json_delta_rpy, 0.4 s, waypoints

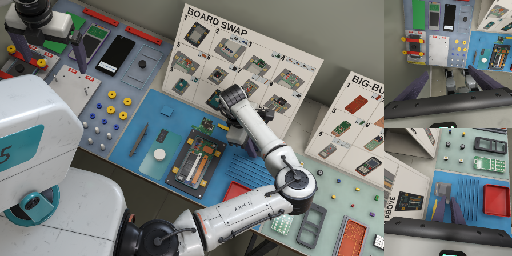R 441 -447 870, -10 -41 -91, -97 23 0, 17. L 428 105 1168, 0 0 -100, 0 -100 0, 128. Base. Camera -85 -278 2031, 43 2 -90, 20 -98 7

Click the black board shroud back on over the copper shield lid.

{"right": {"position": {"x": 0.0, "y": 0.1, "z": 0.6}, "rotation": {"roll": 0.1, "pitch": -0.1, "yaw": 0.0}, "grip": 0.10}, "left": {"position": {"x": -0.1, "y": -0.2, "z": -0.3}}}
